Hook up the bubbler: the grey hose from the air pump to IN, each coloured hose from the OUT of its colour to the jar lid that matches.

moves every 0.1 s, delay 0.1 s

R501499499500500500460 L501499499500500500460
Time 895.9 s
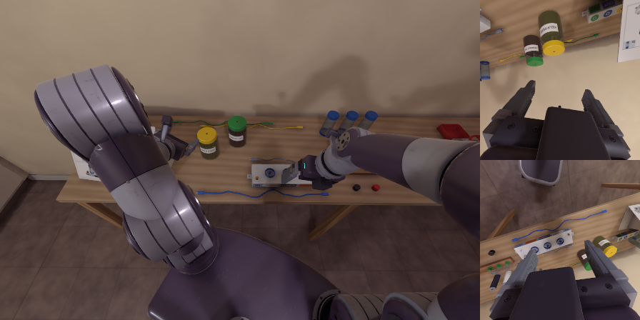C553 R545625321480595523402479503094e557531251 L450630370514552584411469534094e460538295

R501498499500496499460 L502498499500504502460
R501497498500490498462 L503495498501511504471
R501498497499485497500 L503494497501516505500
R502498497499483496500 L504495497501517507500
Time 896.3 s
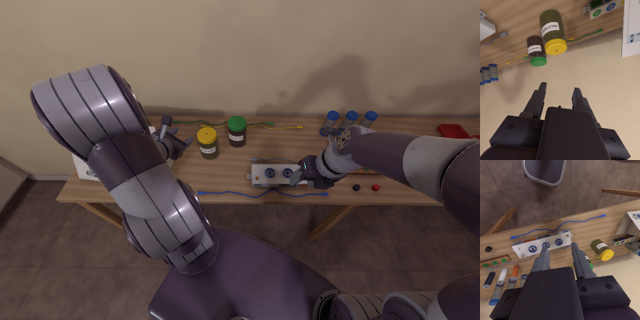C553 R545624321480596521402481494044e557531251 L451629370521552583416466542044e459538295

R503499496500483496500 L505496497502517508500
R504500495500483497500 L506497495502517508500
R505501494500482497500 L507497494502516509500
R506502494500481497500 L507498494502515509500
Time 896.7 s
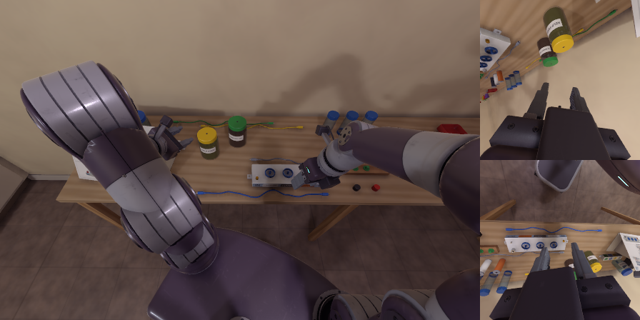C553 R546624319481597516406487469044e557531252 L453627368535553577434456561044e457537296

R507503494499482497500 L507499495502515510500
R507504494499482497500 L507500495502515510500
R508505493500482497500 L508501495502515510500
R509505493500482497500 L508502494502514510500
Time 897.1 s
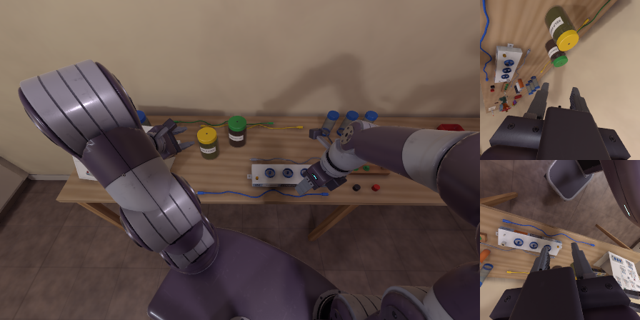C553 R549626317482598510418491444044e557531254 L456627366544557570456445571044e456537296

R509505492500481497500 L508502494502514511500
R510506492500481498500 L508502494502514511500
R510507493499482498500 L509503494502514511500
R511508493499482497500 L509504494502514511500
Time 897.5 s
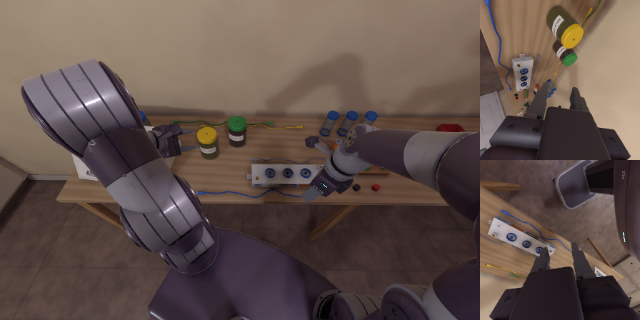C553 R553628314484599505436493423044e558532255 L459628364548562562482438576044e457537296

R511508494499482497500 L508505495502514512500
R512508494499482498500 L509505495502515512500
R512508494499482498500 L509506495501515511500
R512508494499483498500 L509506495501515511500
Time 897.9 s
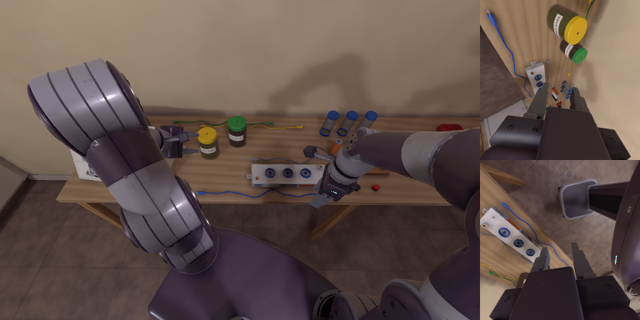C553 R558632312487599499459494409044e559532258 L463631362549569553510435575044e459537296

R512508494498483498500 L508506496501515511500
R512508495498483498500 L508506497501515512500
R512508495498484499500 L508507497500514511500
R512508496498485499500 L508507497500515511500
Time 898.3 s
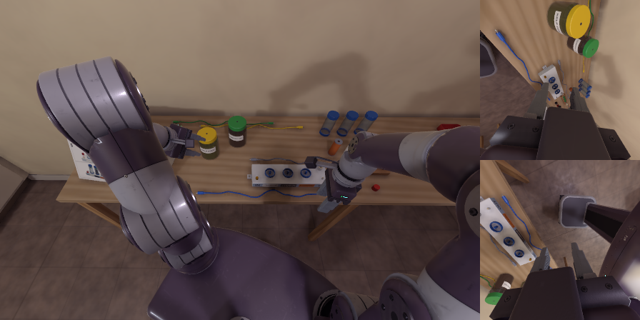C553 R563636310491599494483492402044e560534261 L466634361548577543537438569044e460536297

R512509496498484499500 L507507497500515511500
R512508496499484499500 L507507497500515510500
R513508497499485499500 L507507498500515510500
R512508497498485499500 L507507498500516511500
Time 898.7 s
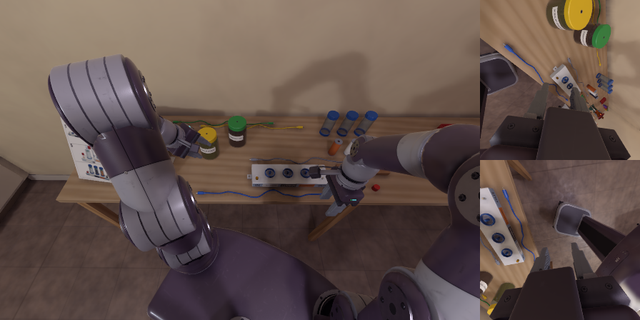C553 R568640308494599489507490401044e561535265 L469638360544584532561446558044e462537299

R512508497498485499500 L507507499500516511500
R513508497498486499500 L506507499500515510500
R513508498497486499500 L506507499500515510500
R512507499497486499500 L506507500500516510500
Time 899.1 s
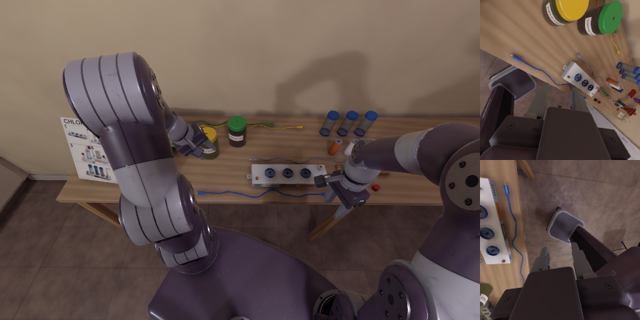C553 R573643308498599485528486405044e563537269 L472641360536590523580457541044e464537302

R512507499498486499500 L506508500499516510500
R512508499498486499500 L506508501499515510500
R512508499498486499500 L506507501500515509500
R512507500498486500500 L505507501500516509500
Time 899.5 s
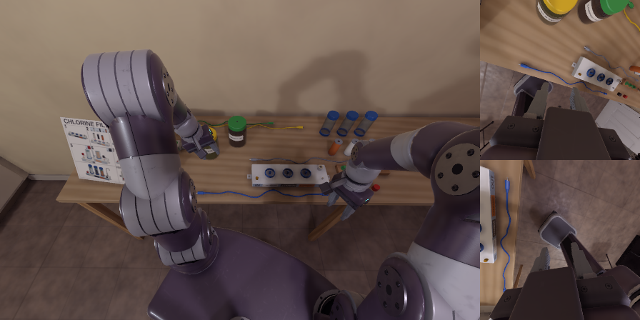C553 R578647308503598481547482414044e565539273 L475645361527595514593471521044e466538306

R512507500497486500500 L505508502499516510500
R512508500497486499500 L505508502499516510500
R510506500498489499500 L504506501499511507500
L502502500500505503500
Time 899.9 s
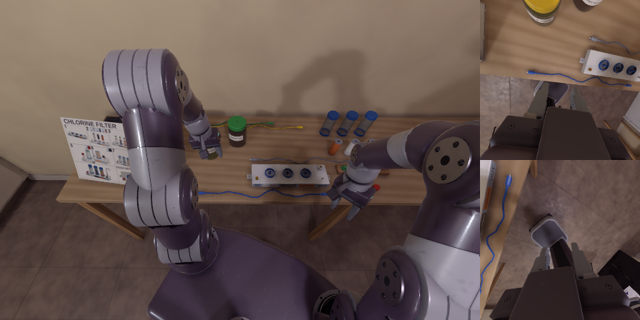C553 R583651308507597478564478426044e567542277 L477649362516598508599484498044e469539310

L500499499
hold
hold
hold
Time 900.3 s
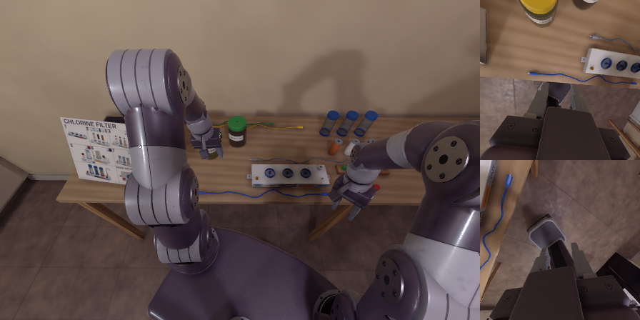C553 R584651308508597478565478428044e567542278 L477649362515599507599486496044e470540311

hold
L501499498
R500499498
hold
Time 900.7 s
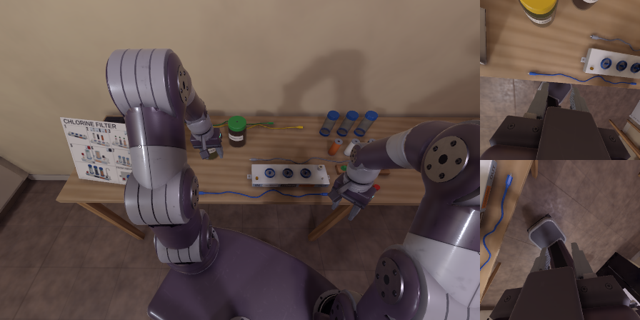C553 R584651308508597478565478428044e567542278 L477649362515599507599486496044e470540311

hold
hold
B501500500
B505503503
B512507509
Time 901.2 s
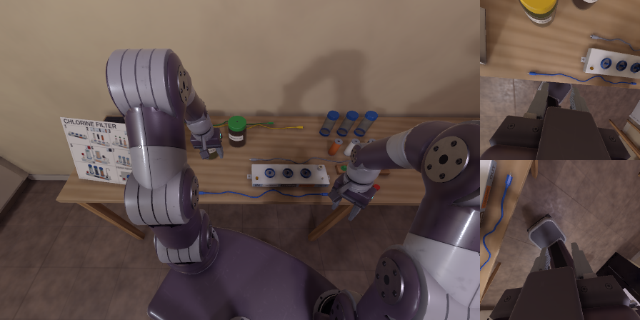C553 R584651308508597478565478428044e567542278 L477649362515599507599485496044e470540311

R500499501 B521512515
B530517521
L499501504 B537521526
B543525530
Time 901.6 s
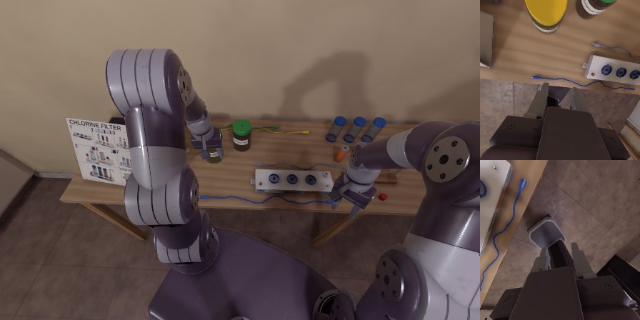C553 R584650309508597478565478428044e567542280 L477648363515599508599486496044e470540313

B549528534
B554531537
B556533540
B558535541
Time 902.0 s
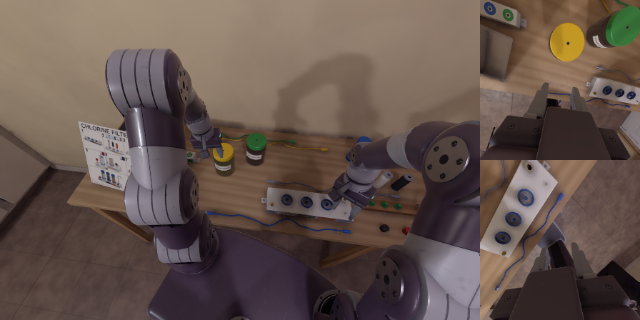C553 R584651309508597478565478428044e567542279 L477649362515599508599486496044e470540312

B560536542
B560535542
B558534541
B556533540
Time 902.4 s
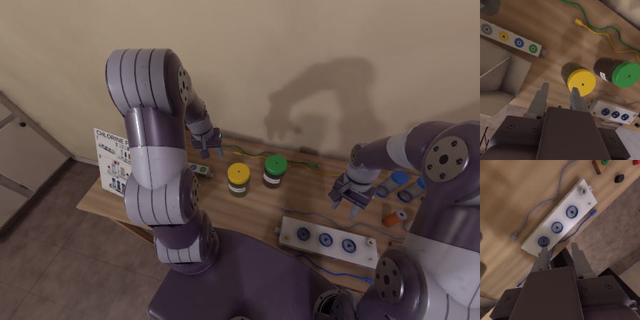C553 R584651308508597478565478428044e567542278 L477649362515599507599485496044e470540311

B552531537
B547527533
B541524529
B535520524
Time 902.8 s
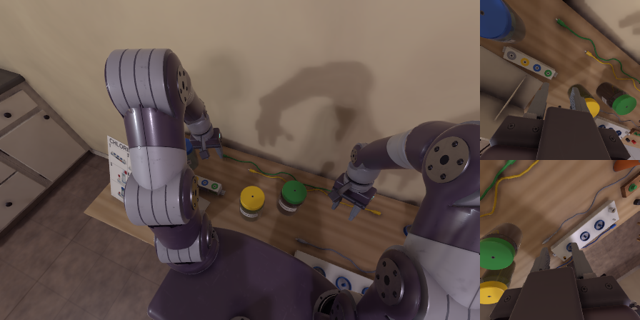C554 R584651308508597477565478428044e567542277 L477649361515599507599485496044e470539310

B527515519
B519510513
B511506508
hold
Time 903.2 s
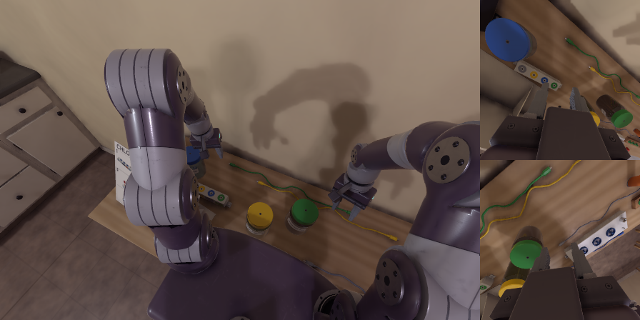C554 R584651307508597477565478428044e567542276 L477649361515599507599485496044e470539309

hold
hold
hold
hold
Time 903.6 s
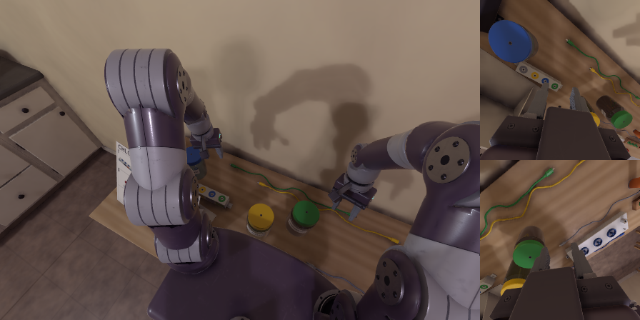C553 R584650308508597478565478428044e567542278 L477649362515599508599485496044e470539311

hold
hold
hold
R504502500498493500500 L502502502499507504500
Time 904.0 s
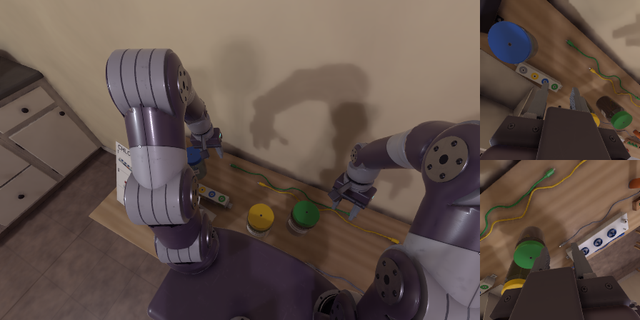C553 R584651308508597478565478428044e567542278 L477649362515599507599485496044e470540311

R509506502496486500500 L504506506498514507500
R512509504494483499500 L506509508497517508500
R511511504494483499500 L505510507497517508500
R510512503495483499500 L504511506498517509500
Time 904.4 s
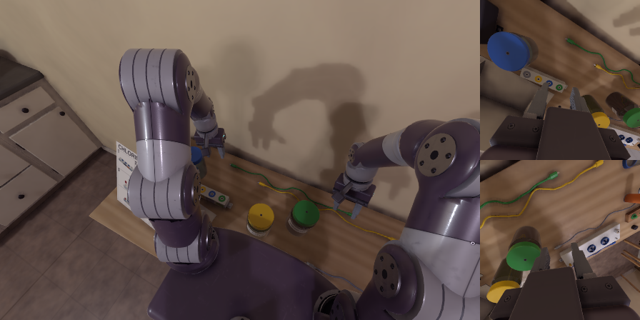C553 R587653309512596474576474441044e568545282 L479651364508600502598493480044e472542316

R510513502494483500500 L503512505498517509500
R511514502494483500500 L504512505498517508500
R511515503494483500500 L504513507498517508500
R511515504494483500500 L504513507498517508500
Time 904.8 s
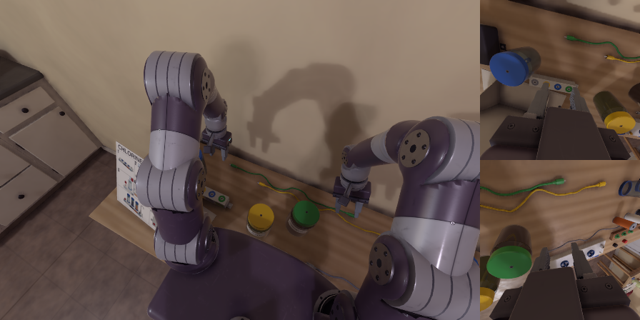C553 R592659311520593469588469465044e569550289 L480657367495600498590504456044e477546323

R512515505494484500500 L504513507498517508500
R512515504493484499500 L504513507498516509500
R512514504493484499500 L504512507498516509500
R512514504494484500500 L504512507498517508500
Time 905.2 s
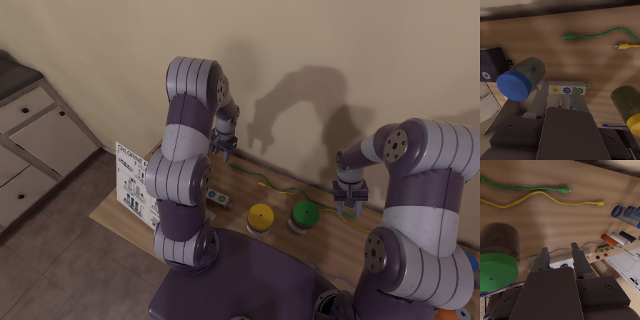C553 R597666313528590466594467490044e571557295 L482663370482598497574512434044e482552329

R513513504494484500500 L504512507498517508500
R513513504494484500500 L504512508498517508500
R513512505493484500500 L504512508498517509500
R513511505493484500500 L504512508498517509500
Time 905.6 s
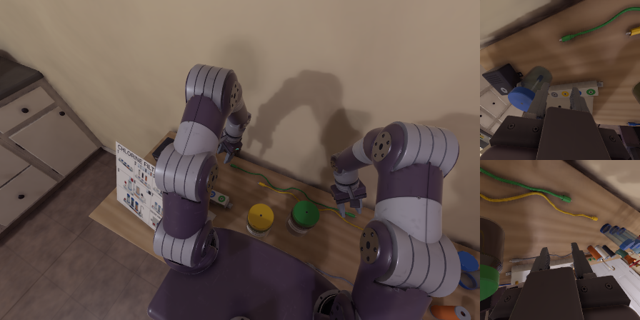C553 R602672316536586464593467516044e572564300 L483669374470595500554517417044e488558333

R513511505494485500500 L505512509498517508500
R513511505494485500500 L505511509498517508500
R513510505494485500500 L504511508498517509500
R512509505494484500500 L504511508498517509500
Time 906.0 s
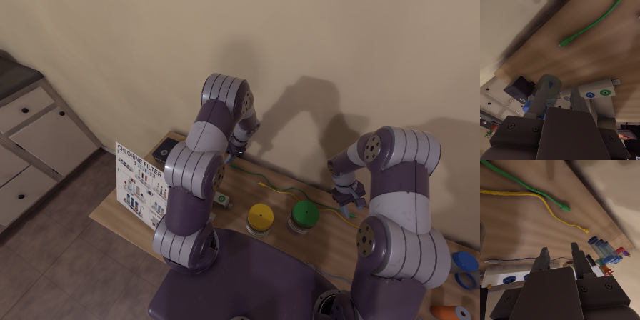C553 R608677318544582465587471541044e573570304 L485675378458591505528518406044e494565337

R512509505493484500500 L505511508498517509500
R512510504493485500500 L504511508498516508500
R511509505493485500500 L504511508498516508500
R510509504493484499500 L504511508498517508500
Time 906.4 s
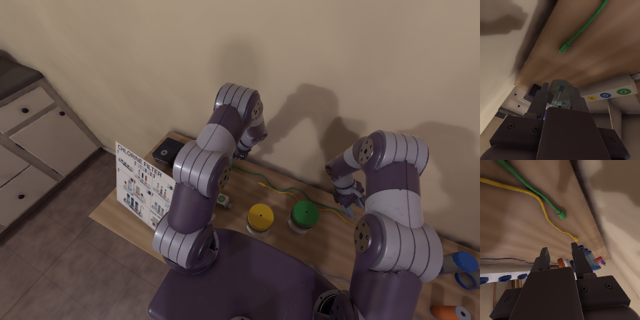C553 R613682321552579467575477562044e574576307 L487680382449585513502516401044e500572339

R509509504493484499500 L504511507498517509500
R508510504492484500500 L503511506498517509500
R507510503492484500500 L503512506498517508500
R507510502492484500500 L503512506498517508500
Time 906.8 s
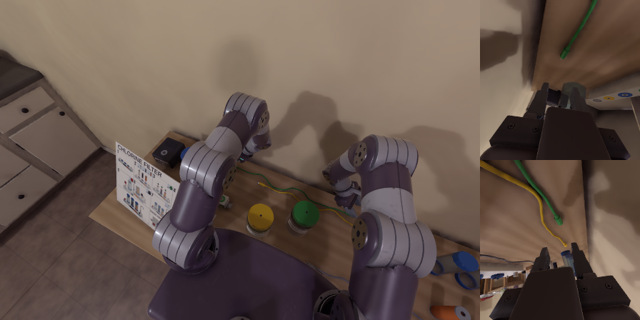C553 R618686323559575471558485580044e574581309 L488685385443579524475511404044e505579340

R505511502492484500500 L502513504498517508500
R504512502492484500500 L502514503499517508500
R502512501493485500500 L501514502499516508500
R501508500496491500500 L501508501499510505500
